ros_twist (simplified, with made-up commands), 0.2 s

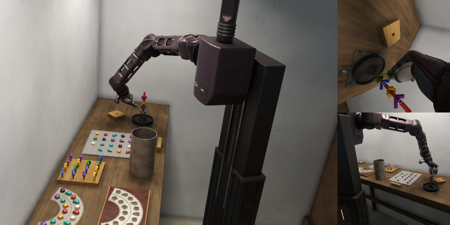R 210 -585 946, -82 5 -57, 24 -88 -42, 0, tips 12 34 105, 14 43 105, 5 36 58, -8 34 51, -18 33 46. Base. Camera 683 1199 1740, -32 -86 -41, -95 31 10

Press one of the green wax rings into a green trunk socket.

twist: {linear: {x: -0.021, y: -0.006, z: -0.017}, angular: {x: 0.00, y: 0.00, z: 0.00}}
gripper: {position: 0.000}
thumb: {thumb_x: 0.000, thumb_y: 0.000, thumb_z: 0.000}
index: {index_x: 0.000, index_y: 0.000, index_z: 0.000}
middle: {middle_x: 0.000, middle_y: 0.000, middle_z: 0.000}
ring: {ring_x: 0.000, ring_y: 0.000, ring_z: 0.000}
little: {little_x: 0.000, little_y: 0.000, little_z: 0.000}
cmd_vel: {linear: {x: 0.000, y: 0.000}, angular: {z: 0.00}}
